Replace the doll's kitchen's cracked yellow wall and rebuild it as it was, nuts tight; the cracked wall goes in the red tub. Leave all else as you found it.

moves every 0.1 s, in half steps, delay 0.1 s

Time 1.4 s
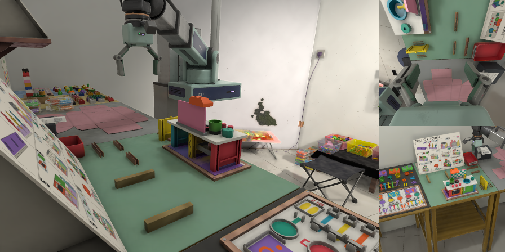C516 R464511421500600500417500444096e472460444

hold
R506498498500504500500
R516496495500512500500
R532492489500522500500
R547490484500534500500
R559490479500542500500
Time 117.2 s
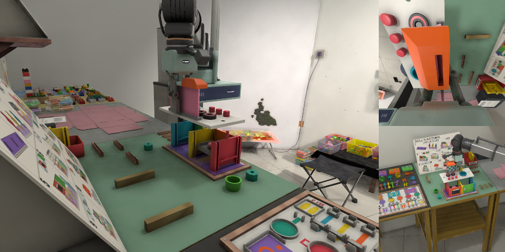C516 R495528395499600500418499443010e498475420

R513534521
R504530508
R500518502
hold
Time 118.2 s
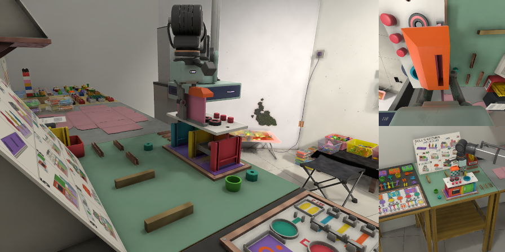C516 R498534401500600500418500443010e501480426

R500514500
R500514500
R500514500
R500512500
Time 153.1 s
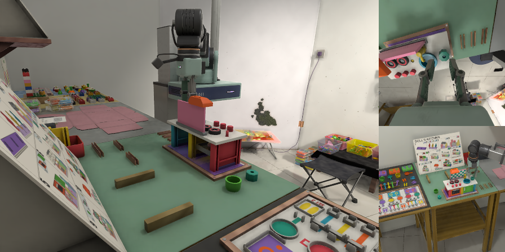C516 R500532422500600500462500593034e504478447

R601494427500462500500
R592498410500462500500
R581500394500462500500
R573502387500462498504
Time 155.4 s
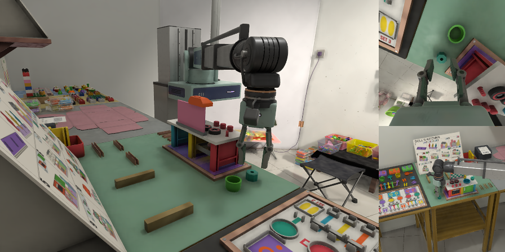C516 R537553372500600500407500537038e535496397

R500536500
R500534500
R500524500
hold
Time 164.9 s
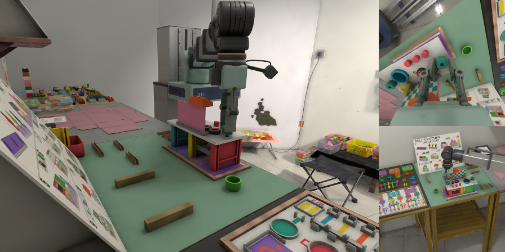C516 R524535384500600500523500403031e522481409

R500500500500362500500
R500500500500390500500
R500500500500424500500
R500500500500460500500
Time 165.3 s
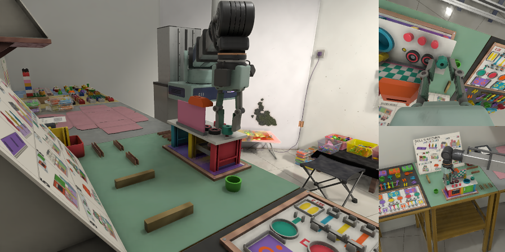C516 R524535384500600500582500443031e522481409

hold
hold
R500500500500500500487
hold
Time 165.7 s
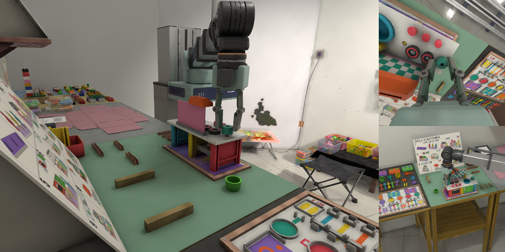C516 R524535384500600500589500454031e522481409

hold
hold
hold
hold
R500500500500546500493
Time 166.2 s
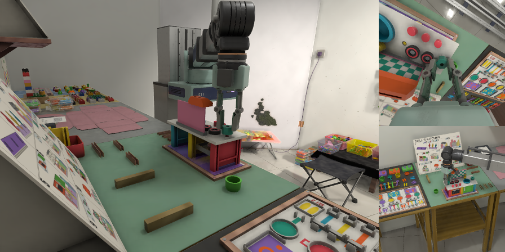C516 R524535384500600500589500454024e522481409

R500500500500592500504
R500500500500628500500
R500500500500640500500
R500500500500644500500
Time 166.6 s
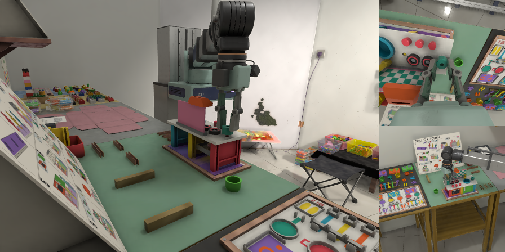C516 R524535384500600500563500423024e522481409

R500502500500644500500
R500502500500644500500
R500500500500644500500
R500500500500644500500
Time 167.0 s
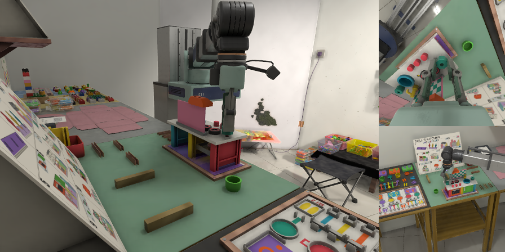C516 R524535384500600500486500401024e522481409

R500500500500644500500
R500500500500644500500
R500502500500644500500
R500502500500644500500
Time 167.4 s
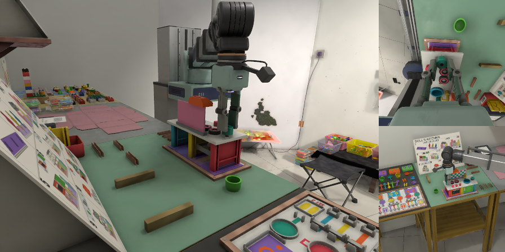C516 R524535384500600500417500444024e522481409

R500500500500644500500
R500500500500644500500
R500500500500644500500
R500502500500644500500
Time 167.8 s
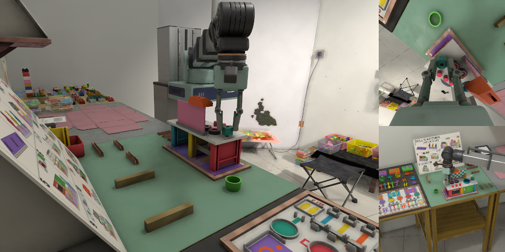C516 R524536384500600500403500524024e522481409

R500502500500644500500
R500500500500644500500
R500500500500644500500
R500500500500644500500
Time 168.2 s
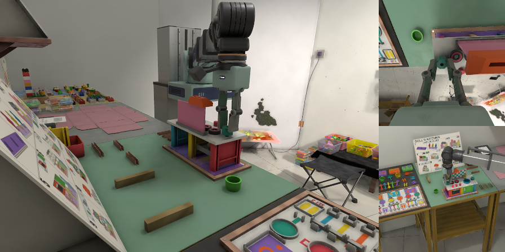C516 R524536384500600500452500588024e523481409

R500502500500644500500
R500502500500646500500
R500500500500646500500
R500500500500644500500
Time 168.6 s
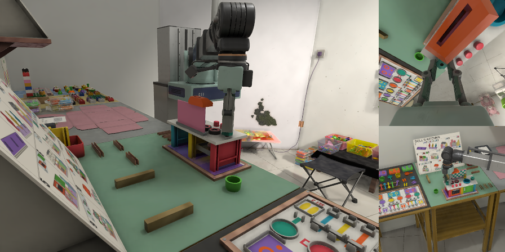C516 R524536384500600500533500594024e523481409

R500500500500638500500
R500500500500610500500
R500500500500576500510
R500500500500540500507
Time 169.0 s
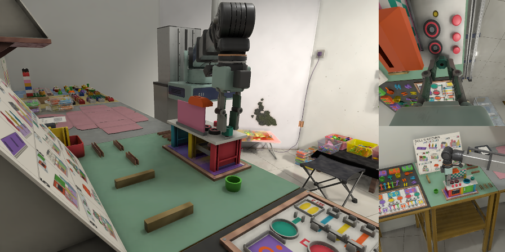C516 R524536384500600500590500543024e523481409

hold
hold
R500500500500492500500
R500500500500454500500
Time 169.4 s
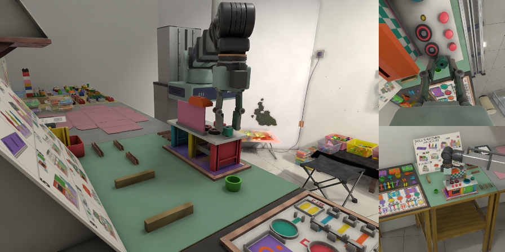C516 R524536384500600500596500527031e523481409

R500500500500408500500
R500500500500374500500
R500500500500362500500
R500500500500358500500
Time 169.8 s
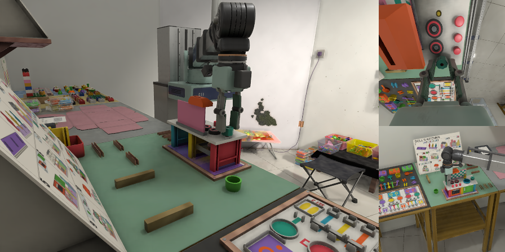C516 R524536384500600500578500563031e523481409

R500500500500356500500
R500500500500356500500
R500500500500356500500
R500500500500356500500
